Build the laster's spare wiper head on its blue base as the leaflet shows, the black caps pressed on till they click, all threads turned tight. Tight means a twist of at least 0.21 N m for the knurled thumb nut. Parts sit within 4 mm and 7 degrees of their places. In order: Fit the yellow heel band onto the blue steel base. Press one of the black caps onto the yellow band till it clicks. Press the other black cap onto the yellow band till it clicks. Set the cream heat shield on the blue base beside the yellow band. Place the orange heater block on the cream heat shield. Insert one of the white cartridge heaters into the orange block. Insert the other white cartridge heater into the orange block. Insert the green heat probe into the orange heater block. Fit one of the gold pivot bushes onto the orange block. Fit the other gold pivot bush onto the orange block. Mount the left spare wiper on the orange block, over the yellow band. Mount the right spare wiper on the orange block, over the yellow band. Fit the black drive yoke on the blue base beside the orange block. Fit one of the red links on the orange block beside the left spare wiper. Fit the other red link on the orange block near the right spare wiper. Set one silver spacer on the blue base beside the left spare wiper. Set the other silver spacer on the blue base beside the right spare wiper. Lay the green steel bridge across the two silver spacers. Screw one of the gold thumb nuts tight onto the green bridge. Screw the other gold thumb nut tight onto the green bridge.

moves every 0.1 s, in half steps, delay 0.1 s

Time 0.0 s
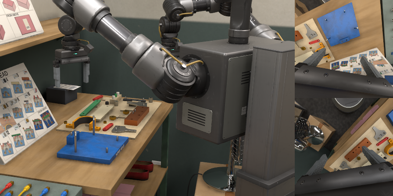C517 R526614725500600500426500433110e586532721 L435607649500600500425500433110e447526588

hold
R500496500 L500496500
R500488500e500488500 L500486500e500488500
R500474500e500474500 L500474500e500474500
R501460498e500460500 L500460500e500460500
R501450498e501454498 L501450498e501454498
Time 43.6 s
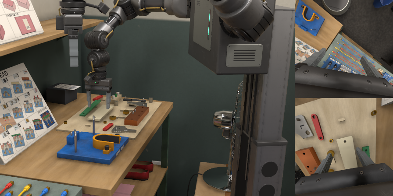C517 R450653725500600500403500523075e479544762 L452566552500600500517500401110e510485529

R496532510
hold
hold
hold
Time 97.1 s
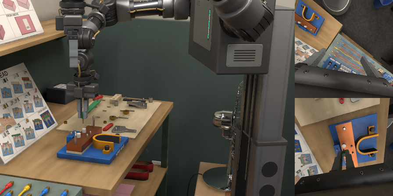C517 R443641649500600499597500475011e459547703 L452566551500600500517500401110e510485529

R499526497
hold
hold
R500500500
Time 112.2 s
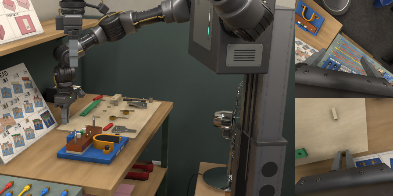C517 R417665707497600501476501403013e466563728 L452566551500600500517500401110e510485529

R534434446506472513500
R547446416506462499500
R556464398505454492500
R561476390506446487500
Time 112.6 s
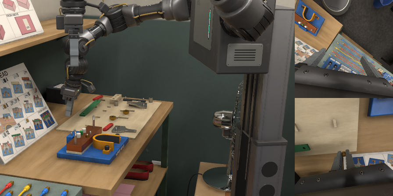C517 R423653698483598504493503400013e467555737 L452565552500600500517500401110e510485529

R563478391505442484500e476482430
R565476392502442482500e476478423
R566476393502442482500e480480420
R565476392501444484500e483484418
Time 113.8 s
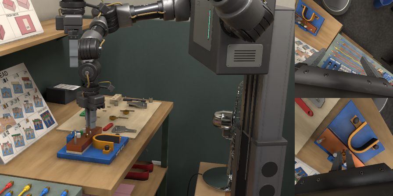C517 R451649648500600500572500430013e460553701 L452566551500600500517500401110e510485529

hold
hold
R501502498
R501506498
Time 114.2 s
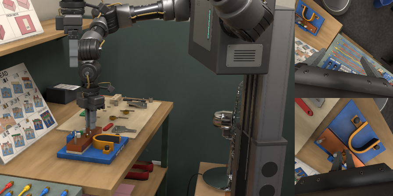C517 R451649648500600500572500430013e460553702 L452566552500600500517500401110e510485529

R501510498
R500512500
R498512499
R498510499
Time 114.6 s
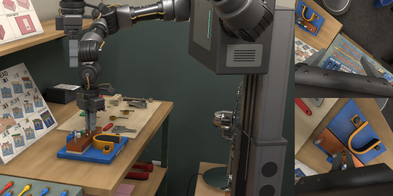C517 R451650648500600500572500430013e461554701 L452566552500600500517500401110e510485529

R500510500
R502512501
R502512501
R500512500
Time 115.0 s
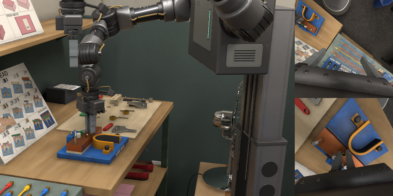C517 R451653648500600500571500430013e461555701 L452566552500600500517500401110e510485529

R500508500
R500504500
hold
hold
R502500501500500500510
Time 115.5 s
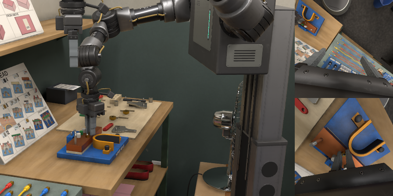C517 R451654648500600500572500430013e461557700 L452566552500600500517500401110e510485529

R502500501500500500507
hold
hold
hold
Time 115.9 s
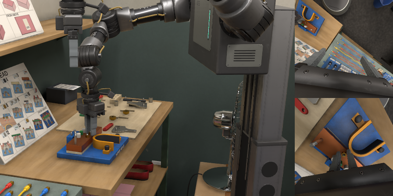C517 R451654648500600500572500430020e461557700 L452566552500600500517500401110e510485529

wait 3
R500476500500498500500
R502448504500496500500
R514422519500488500500e491444530
R530418538500480500500e492438550
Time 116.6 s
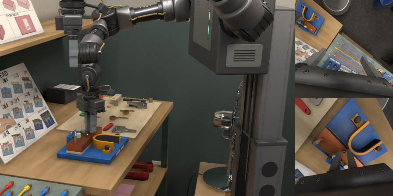C517 R451650648500600500572500431020e461554702 L452566552500600500517500401110e510485529

R552438567500472500500e497452572
R571472590501466498540e505476593
R579504603501462498540e512502596
R579522603499460497540e519514593
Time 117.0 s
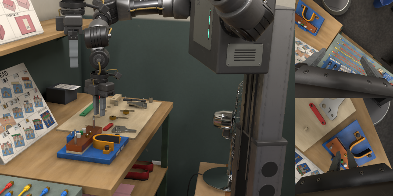C517 R461638659499600500583501444020e460545715 L452566551500600500517500401110e510485529

R578538597499462497540e523526586
R575548591501464498540
R559566571500468500540
R541580550500474500537
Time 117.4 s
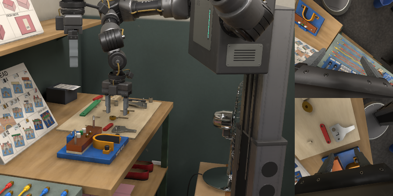C517 R476645679500600500595500468070e464549732 L452566552500600500517500401110e510485529

R522576528500482500500
R509558513500490500500
R502532504
hold
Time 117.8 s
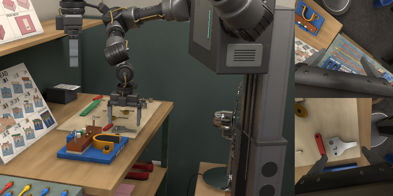C517 R481658686500600500598500481107e469560738 L452566552500600500517500401110e510485529

hold
hold
hold
R498514499
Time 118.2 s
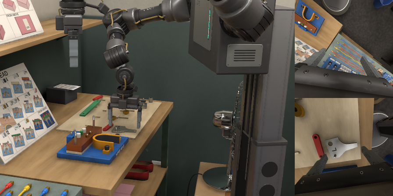C517 R481660686500600500598500482107e469561738 L452566552500600500517500401110e510485529

R497526501
R500530500
R500522500
R500512500
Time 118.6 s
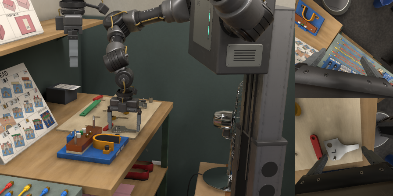C517 R481664686500600500598500482107e470564738 L452566552500600500517500401110e510485529

hold
R500500500
R500500500500500500460
R500500500500500500460
R500500500500500500460
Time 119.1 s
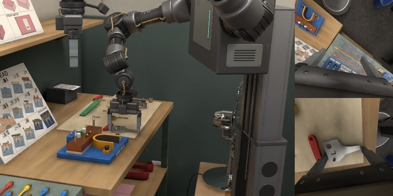C517 R481666686500600500598500482107e470565738 L452566552500600500517500401110e510485529

R500500500500500500460
R500500500500500500490
R500500500500500500490
R500500500500500500490
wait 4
R501480498e493482496
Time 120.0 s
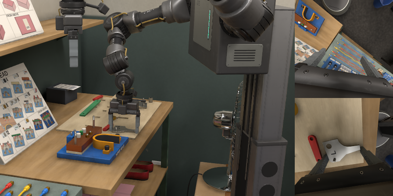C517 R481666686500600500598500481098e470565738 L452566552500600500517500401110e510485529

R499458494e487466494
R489432476
R481422455500502500500
R466428426
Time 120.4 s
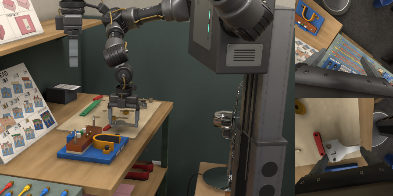C517 R480657683500600499598500481098e468560737 L452566552500600500517500401110e510485529

R458444406503504499500
R450458392
R449466387500504500500e477474391
R449472387e484476395
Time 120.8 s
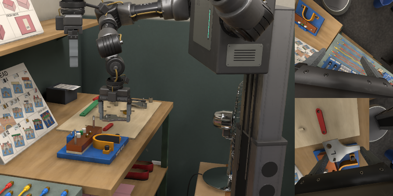C517 R471646665501600501598499479098e462552721 L452566552500600500517500401110e510485529

R449472387499504502500e490476396
R451472388499504502500
R451478391
R458502406499502502500
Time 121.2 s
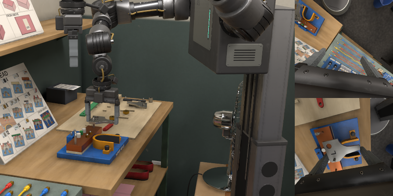C517 R461641643501600500597499477098e460548700 L452566552500600500517500401110e510484529

R467528429
R481540459
R492538483
R498524499
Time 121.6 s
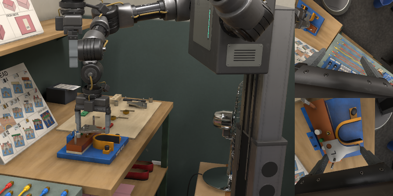C517 R456646630501600500597499476098e462551685 L452566551500600500517500401110e510485529

R501508503
hold
hold
hold
